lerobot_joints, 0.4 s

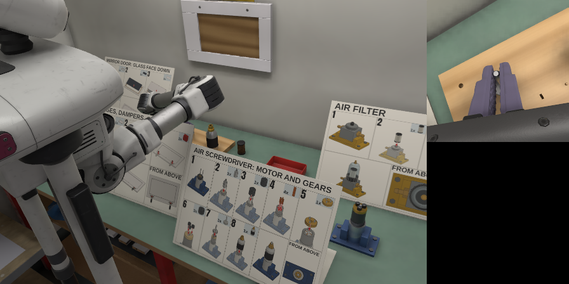R joints 10 98 -112 101 -130 82 115, 793 271 902, 70 -15 -70, -22 -98 0, 7. Torso joints 676. Base. Camera -69 -676 1638, 61 58 -55, 65 -76 -9
{"j1.pos": 9.6, "j2.pos": 98.4, "j3.pos": -111.6, "j4.pos": 101.5, "j5.pos": -130.4, "j6.pos": 82.1, "j7.pos": 114.5, "grip.pos": 6, "t1.pos": 676.2, "forward.pos": 0.0, "left.pos": 0.0, "turn_left.pos": 0.0}

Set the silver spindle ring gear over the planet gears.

{"j1.pos": 16.1, "j2.pos": 105.5, "j3.pos": -105.6, "j4.pos": 107.5, "j5.pos": -122.1, "j6.pos": 88.5, "j7.pos": 115.6, "grip.pos": 0, "t1.pos": 676.3, "forward.pos": -0.1, "left.pos": 0.0, "turn_left.pos": 0.0}
